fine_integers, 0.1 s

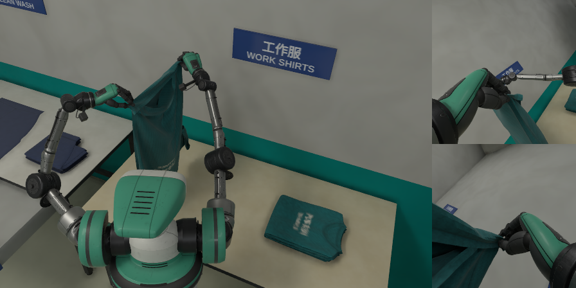R 774 -83 1512, 81 42 -40, 36 19 91, 0, tips 14 37 125, 22 53 126, 2 50 127, -13 48 122, -28 49 109. L 434 101 1512, 28 -68 -67, -26 62 -74, 0, tips 14 -39 125, 22 -51 126, 5 -49 125, -12 -47 122, -28 -49 110. Base. Camera -776 -151 2336, 76 -5 -65, -5 -100 2
77395,-8343,151153,11653,19157,12478,0,1390,3681,12458,2163,5276,12632,209,5027,12677,-1275,4760,12222,-2780,4874,10936,43374,10115,151152,-5388,26846,-11900,0,1444,-3903,12475,2223,-5075,12584,505,-4903,12543,-1209,-4704,12189,-2789,-4893,10967,0,0,0

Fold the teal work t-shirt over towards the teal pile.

75200,-12219,154499,11620,18363,12785,0,2148,7963,9934,1843,2696,11304,567,3540,11840,-1256,4710,12184,-2769,4950,10935,41267,6168,154552,-5401,27160,-11208,0,2109,-8272,9867,1727,-2425,11199,555,-3682,11800,-1205,-4730,12182,-2778,-4932,10965,0,-3,-1
